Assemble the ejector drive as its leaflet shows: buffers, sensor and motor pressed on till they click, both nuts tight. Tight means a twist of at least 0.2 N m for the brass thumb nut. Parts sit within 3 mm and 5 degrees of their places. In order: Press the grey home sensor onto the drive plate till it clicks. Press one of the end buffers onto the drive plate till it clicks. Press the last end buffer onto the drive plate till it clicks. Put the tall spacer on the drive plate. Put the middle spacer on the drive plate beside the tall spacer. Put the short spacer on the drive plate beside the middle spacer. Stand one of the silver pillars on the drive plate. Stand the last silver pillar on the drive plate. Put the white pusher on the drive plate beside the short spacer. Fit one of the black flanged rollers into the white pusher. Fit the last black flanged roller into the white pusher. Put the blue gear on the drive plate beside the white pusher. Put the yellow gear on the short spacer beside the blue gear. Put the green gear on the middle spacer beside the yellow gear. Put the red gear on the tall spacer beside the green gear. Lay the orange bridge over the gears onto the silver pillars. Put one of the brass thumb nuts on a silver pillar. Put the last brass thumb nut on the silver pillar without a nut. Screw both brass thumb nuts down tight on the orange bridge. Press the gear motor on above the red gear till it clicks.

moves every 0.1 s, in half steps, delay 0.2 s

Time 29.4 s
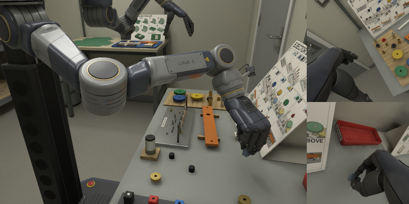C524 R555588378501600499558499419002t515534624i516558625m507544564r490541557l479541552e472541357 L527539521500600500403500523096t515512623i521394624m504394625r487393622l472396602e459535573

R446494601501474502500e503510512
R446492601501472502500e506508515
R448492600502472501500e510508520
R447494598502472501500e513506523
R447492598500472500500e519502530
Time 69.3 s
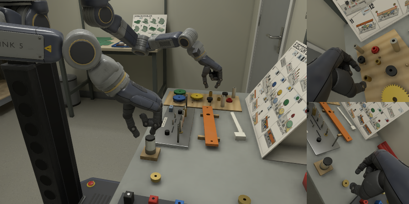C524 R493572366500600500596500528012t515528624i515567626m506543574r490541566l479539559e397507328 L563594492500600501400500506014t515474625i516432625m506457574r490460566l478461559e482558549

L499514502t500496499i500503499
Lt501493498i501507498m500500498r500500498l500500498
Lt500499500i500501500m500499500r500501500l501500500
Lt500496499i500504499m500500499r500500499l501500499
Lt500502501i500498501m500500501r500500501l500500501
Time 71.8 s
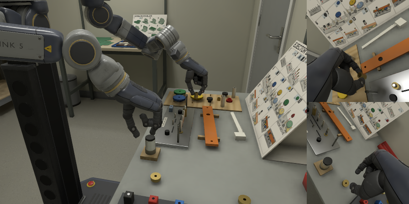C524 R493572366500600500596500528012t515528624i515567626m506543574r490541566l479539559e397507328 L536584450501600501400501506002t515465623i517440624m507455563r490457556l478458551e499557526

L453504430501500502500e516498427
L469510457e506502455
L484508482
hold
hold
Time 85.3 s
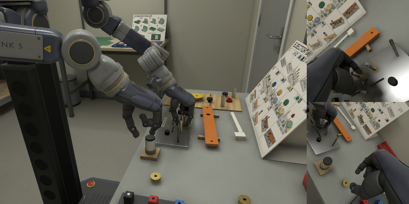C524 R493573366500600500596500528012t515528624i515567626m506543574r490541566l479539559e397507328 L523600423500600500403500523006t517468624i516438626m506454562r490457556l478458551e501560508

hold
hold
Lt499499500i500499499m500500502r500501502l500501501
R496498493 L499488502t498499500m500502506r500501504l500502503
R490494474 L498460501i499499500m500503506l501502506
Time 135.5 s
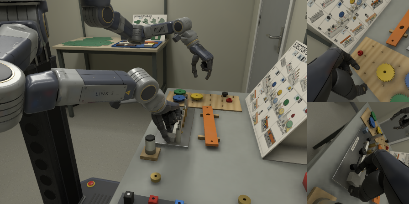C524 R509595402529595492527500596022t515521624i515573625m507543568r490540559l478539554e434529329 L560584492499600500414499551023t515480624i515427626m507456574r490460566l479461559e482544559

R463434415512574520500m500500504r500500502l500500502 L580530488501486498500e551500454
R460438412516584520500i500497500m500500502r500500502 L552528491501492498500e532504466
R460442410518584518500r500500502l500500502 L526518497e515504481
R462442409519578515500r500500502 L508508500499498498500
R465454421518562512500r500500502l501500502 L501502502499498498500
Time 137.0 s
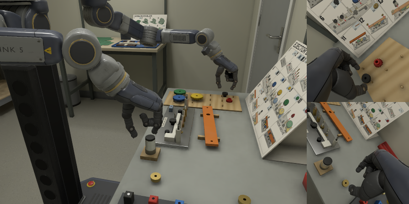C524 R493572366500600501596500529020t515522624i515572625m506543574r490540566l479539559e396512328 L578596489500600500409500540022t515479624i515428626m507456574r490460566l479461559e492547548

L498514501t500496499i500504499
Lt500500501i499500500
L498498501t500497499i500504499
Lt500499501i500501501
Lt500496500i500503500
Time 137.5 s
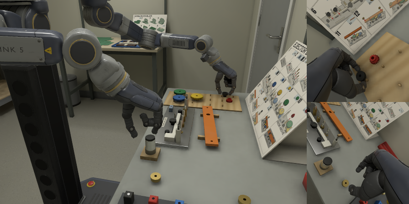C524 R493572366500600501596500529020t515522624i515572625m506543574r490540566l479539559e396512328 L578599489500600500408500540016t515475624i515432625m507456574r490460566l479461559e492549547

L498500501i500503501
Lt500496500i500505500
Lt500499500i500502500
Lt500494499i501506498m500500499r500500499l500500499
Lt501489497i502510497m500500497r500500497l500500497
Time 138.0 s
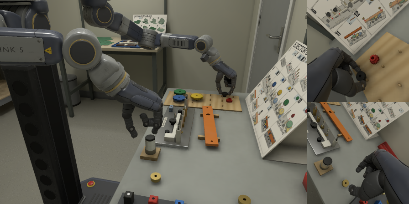C524 R493572366500600501596500529020t515522624i515572625m506543574r490540566l479539559e396512328 L578599489501600500408501540011t515472625i515435626m507456574r490460566l479461559e492549547

Lt501487496i502512496l501500497
Lt501486496i502512496m500500497r500500497
Lm500500497r500500497l501499498
Lm500500497l501500498
Lm500500497r500500497l500500498
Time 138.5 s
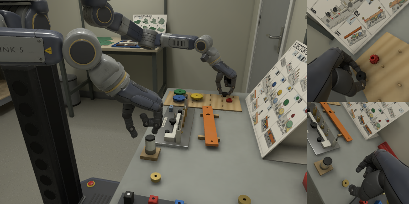C524 R493572366500600501596500529020t515522624i515572625m506543574r490540566l479539559e396512328 L578599489500600500408500540009t516470624i516436625m507456570r490460562l479461556e492549547

Lm500500497r500500497l500500498
L498494501
L495472497m500500497r500499498l500499498
L485450490500504500500e507476510
L458444468500518500500m500500497r499499498l500499498e502476514
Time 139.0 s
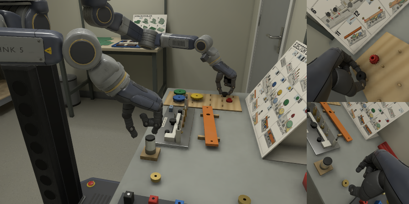C524 R493572366500600501596500529020t515522624i515572625m506543574r490540566l479539559e396512328 L578598489500600500409500540009t516470624i516436625m507456566r490460559l479460553e492548548

L430450445500536500500e496486514
L414462433500552500500e495492510
L409474428501562502500i501512497m500499499r500498499l500499499e499496504
L408480426501570502500e505498496
L408484424500574500500e511500488
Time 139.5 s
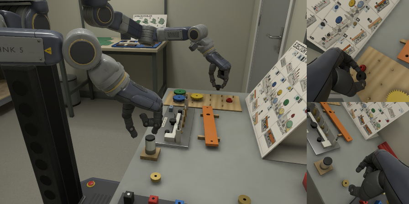C524 R493572366500600501596500529020t515522624i515572625m506543574r490540566l479539559e396512328 L560585474501600500429500571009t516470624i516436625m507456563r490459556l478459551e491544551

L408486424498576501500e519498480
L406486425499576502500
L406490425500572500500
L408498424500566500500
L411514428499554502500e530508452
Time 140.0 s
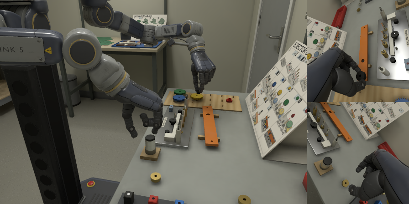C524 R493572366500600501596500529020t515522624i515572625m506543574r490540566l479539559e396512328 L535582454501600500492500600010t516470624i515436625m507455562r490457556l478458550e496544545

L420530438499540502500e521512459
L447544461500524500500
L476546482
L493528496
hold
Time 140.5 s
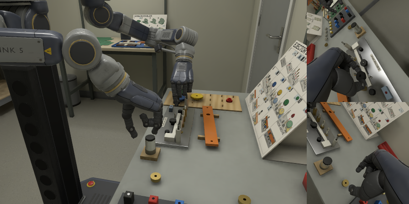C524 R493572366500600501596500529020t515522624i515572625m506543574r490540566l479539559e396512328 L518590440501600501524499597010t516470624i515436625m507455562r490457556l478458550e500548536

L499500502
hold
hold
L500502500
L500506500
L498506501
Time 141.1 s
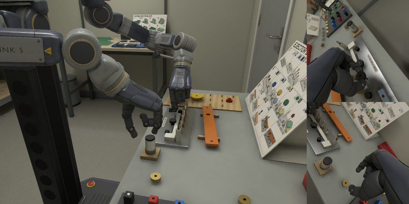C524 R493572366500600501596500529020t515522624i515572625m506543574r490540566l479539559e396512328 L518592440500600500524500597010t516470624i515436625m507455562r490457556l478458550e500549536

L499506502
L499506502
L499506502
L499508502
L498510501
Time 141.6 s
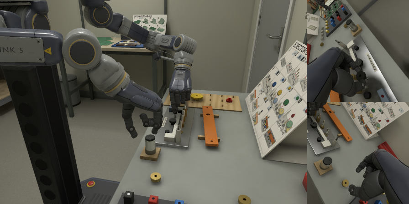C524 R493572366500600501596500529020t515522624i515572625m506543574r490540566l479539559e396512328 L518594439500600500524500597010t516470624i515436625m507455562r490457556l478458550e499550536

L498510501
L499510502
L499508502
L499508502
L498508501
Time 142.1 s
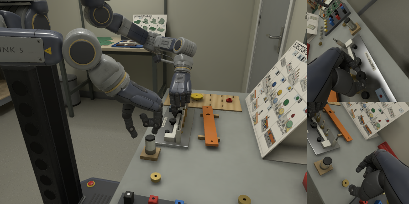C524 R493572366500600501596500529020t515522624i515572625m506543574r490540566l479539559e396512328 L518597440500600500524500597010t516470624i515436625m507455562r490457556l478458550e498552535

L498506501t500491498i501510497
Lt500497499i500503499
L499502502t500501500i500499500
Lt500502500i500498500
Lt500503500i500497500
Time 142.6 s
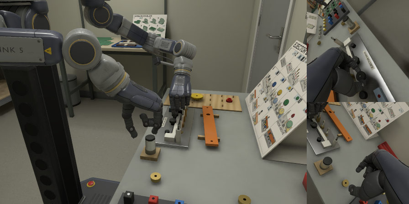C524 R493572366500600501596500529020t515522624i515572625m506543574r490540566l479539559e396512328 L518598439500600500524500597011t516471624i515435625m507455562r490457556l478458550e498553535

Lt500504500i500496500
Lm500500501
Lt500503500m500501505r500502503l500501501
L498498501m500501506r500502506l501502505
Lm500500506r500501505l501503505
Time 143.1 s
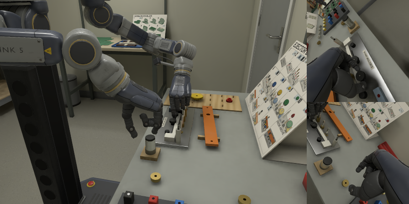C524 R493572366500600501596500529020t515522624i515572625m506543574r490540566l479539559e396512328 L518599440500600500524500597018t515475624i515430625m507455563r490457556l478458550e498553535

Lm499500506r500500503l501501506
Lm500500502r500500502
Lm500500502r500500502l500500503
L499494502m500500502r500500502
L500472506r500500502l500500502e507484504
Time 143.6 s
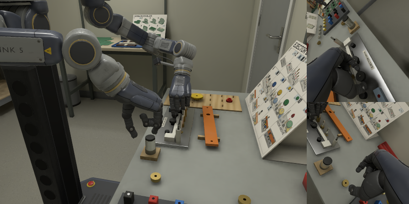C524 R493572366500600501596500529020t515522624i515572625m506543574r490540566l479539559e396512328 L518599439500600500524500597019t515476624i515429626m507456571r490459563l479461558e498553535

L501450512500496500500t500505500i500496500r500500502e508474514
L506440536500472500500t500513500i500488500m500500502r500500502e489476541
L508442558500446500500t500516500i500485500e464484564
L510458570498430501500i500488500e447494569
R497498503 L510478570499420502500
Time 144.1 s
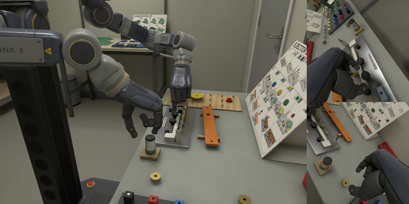C524 R493572366500600501596500529020t515522624i515572625m506543574r490540566l479539559e396512328 L519586447501600500503500600034t515487624i515419626m506456574r490459565l479461560e495548544

L510492566501416502500
L511498561501414502500
L511502561501414502500
L510508564502416501500
L512518570502416501500
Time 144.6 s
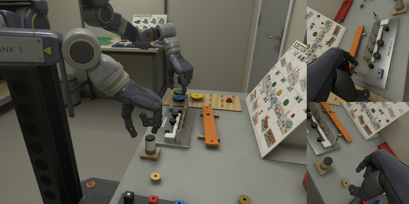C524 R493572366500600501596500529020t515522624i515572625m506543574r490540566l479539559e396512328 L522583463500600499436501577043t515493624i515413626m506456574r490459566l479461560e479553556

L512526571500422500500e458536498
L507538552502450499500
L502544529502480501500
L501530512502494501500
hold
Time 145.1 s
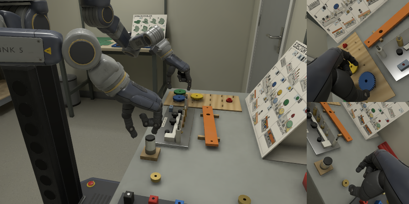C524 R493572366500600501596500529020t515522624i515572625m506543574r490540566l479539559e396512328 L525590479500600499403501525043t515493624i515413626m506456574r490459566l479461560e467561556

hold
hold
L498516501
L498532501t500497500i500503500
L498532501500502500500t500494500
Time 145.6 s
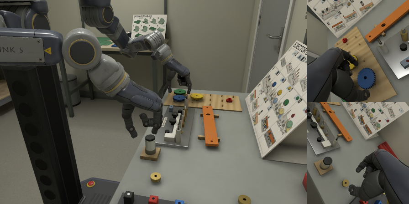C524 R493572366500600501596500529020t515522624i515572625m506543574r490540566l479539559e396512328 L526593480500600500403500523043t515493624i515413626m506456574r490459566l479461560e466562556

L498524501t500497500i500502500
L499514502t500495500i500503500
Lt500501500i500501500
hold
Lt500497500i500503500
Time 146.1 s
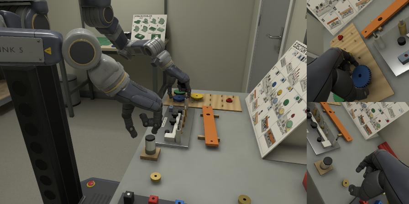C524 R493572366500600501596500529020t515522624i515572625m506543574r490540566l479539559e396512328 L526600480500600500403500524036t515488624i515417626m506456574r490459566l479461560e464563555

Li500504500
L500500500t500495500i500504500
Lt500496500i500505500
L498500501t500497500i500503500
Lt501492499i501508499m500500498r500500498l500500498
Lt501486498i501513498m500500497r500500497
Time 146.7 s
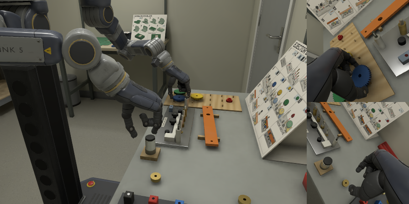C524 R493572366500600501596500529020t515522624i515572625m506543574r490540566l479539559e396512328 L526600480500600500403500524032t515485624i515421626m506456574r490459566l479461560e464563555

Li502514498l501500497
Lt500485498i501515498m500500497r500500497
Lm500500497r500500497l501499498
Lm500500497l501500498
Lt501485498m500500497r500500497l500500498
hold
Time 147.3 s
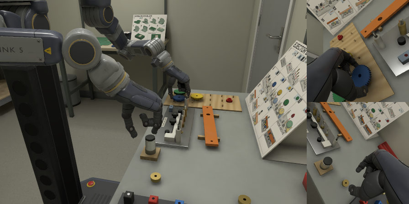C524 R493572366500600501596500529020t515522624i515572625m506543574r490540566l479539559e396512328 L526600480500600500403500524030t515484624i515422625m506456569r490459561l479460555e464563555

L498496501m500500497r500499497l500500498
L498472499
L498444492m500500497l500499498e534484496
L496426466m500500497r499499498l500499498e569484478
L493424433e600486449
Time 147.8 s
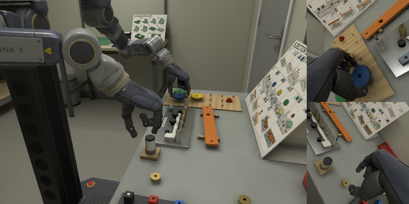C524 R493572366500600501596500529020t515522624i515572625m506543574r490540566l479539559e396512328 L526594479500600500403500524030t515484624i515422625m506456565r490459558l479460553e467562555

L490444407e611490423
L487470389m500499499r500499499l500499499e606490403
L487488383e590492391
L487498383e571492386
L485504384e554490385
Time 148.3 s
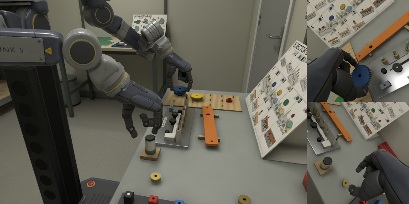C524 R493572366500600501596500529020t515522624i515572625m506543574r490540566l479539559e396512328 L524581453500600500403500524030t515484624i515422625m506455562r490457556l478458551e494559533

L485504382e544486384
L485506384e532482387
L488508391e520482395
L489512418
L491516448
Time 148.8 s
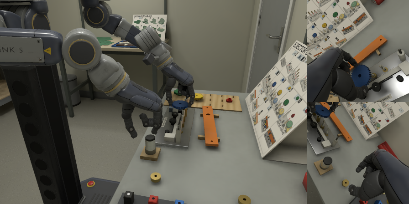C524 R493572366500600501596500529020t515522624i515572625m506543574r490540566l479539559e396512328 L520583421500600500403499524030t515484624i515422625m506455562r490457555l478458551e506555502

L496510478
hold
L499500502500500500500
hold
hold
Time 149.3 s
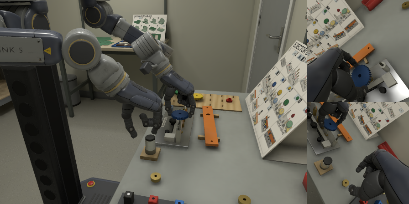C524 R493572366500600501596500529020t515522624i515572625m506543574r490540566l479539559e396512328 L519586414500600500403500524030t515484624i515422625m506455562r490457555l478458551e505555495

L501498502
L503500503
L505502505
L505504505
L501506504
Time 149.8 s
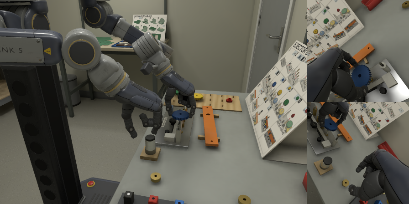C524 R493572366500600501596500529020t515522624i515572625m506543574r490540566l479539559e396512328 L520586414500600500403500524030t515484624i515422625m506455562r490457555l478458551e505555496

L499506502
L499506502
L499508502t500485498i502515498
L499510502
L499510502
